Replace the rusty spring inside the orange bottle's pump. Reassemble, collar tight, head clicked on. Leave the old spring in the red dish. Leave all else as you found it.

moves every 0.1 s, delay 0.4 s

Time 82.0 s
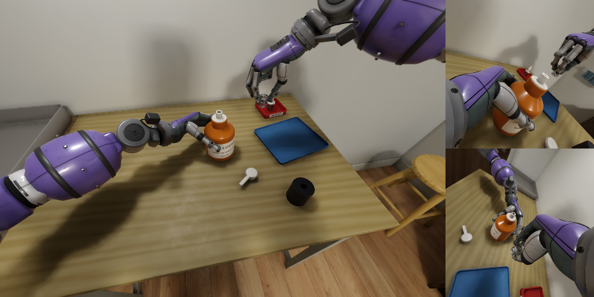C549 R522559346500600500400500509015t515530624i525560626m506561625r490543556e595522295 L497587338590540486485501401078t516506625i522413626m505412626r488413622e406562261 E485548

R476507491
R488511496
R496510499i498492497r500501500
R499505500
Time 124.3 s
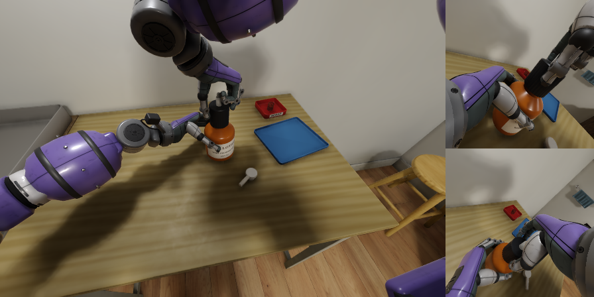C549 R498564337500600500568500574057t515510624i524583626m506583626r490541565e553494303 L497587338590540486484501401078t516506625i521413626m504412626r488412622e406563261 E485548

R501501501
R500501501500499500500
Lr499504500
hold
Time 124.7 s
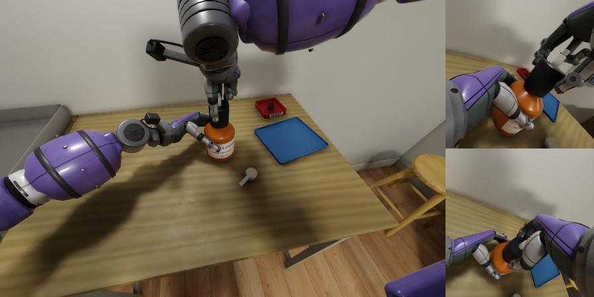C549 R498564337500600500514500599057t515510624i524583626m506583626r490540566e568498302 L497587338590541486484501401078t516506625i521413626m504412626r488412622e406563261 E485548

hold
hold
hold
hold
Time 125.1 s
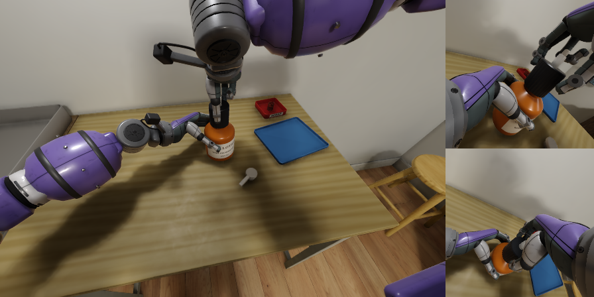C549 R498564337500600500511500599057t515510624i524583626m506583626r490540566e568499302 L497587338590540486484501401078t515506625i521413626m504412626r488412622e406563261 E485548

Rt500504500i500496500m500496500
R500501501500501500500t500505500i500495500m500495500
R500501501500504500500t500505500i500495500m500495500
R500500500500507500500t500504500i500495500m500495500
R500500500500517500500t500499500i500494500m500495500
R500500501500526500500i500494500m500495500
R499501501500525500500i499500500m500498500
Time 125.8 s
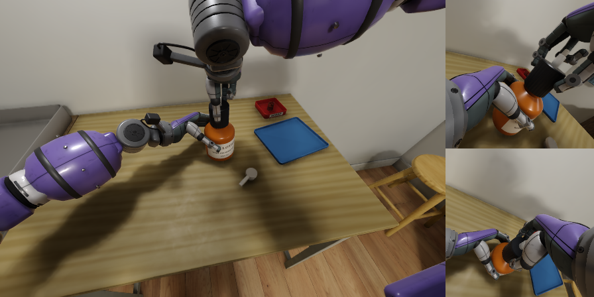C549 R498564337500600500513500599049t515514624i524578626m506578626r490540566e568499303 L497587338590540486484501401078t515506625i521413626m504412626r487412622e406563261 E485548

R500501500500520500500t501516498i499493499m500493498r500500499
R501500499500525500500t503531493i498486496m500487495r500500497e477498502
R500500500500532500500t504541487i498480494m499481492
R500500500500531500500t505539488m499480493r500500497
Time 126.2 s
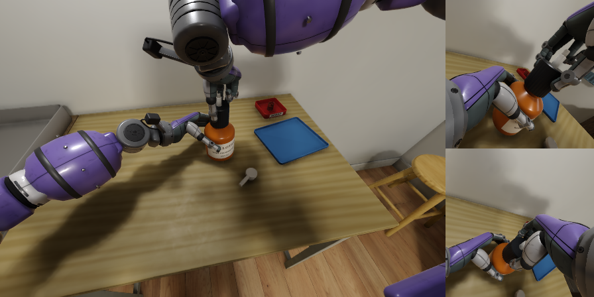C549 R498564338500600500542500591047t514513625i524574626m506575626r490540566e560498304 L497587338590540486484501401078t515506625i521413626m504412626r488412622e406563261 E485548

R501500500500526500500t507540487i497480494m499478492r500500497
R501500500499520499500t509540487e484500500
R500500499499516499500t510540487r500500497
R500500499500514500500
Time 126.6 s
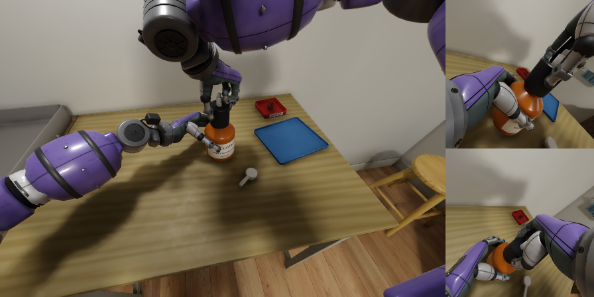C549 R498564337500600501575500566042t511517624i525572625m506574625r490540562e550499305 L498587338590540486484501401078t515506625i521413626m504412626r488412622e406563261 E485548

R501500500500513500500t515540487i497481495r500501497e491499499
R501500499500511500500t518540487
R500500499500508500500e493496498
R500500501500498500500t521541487r500501499e501500500 L500500500500500500500
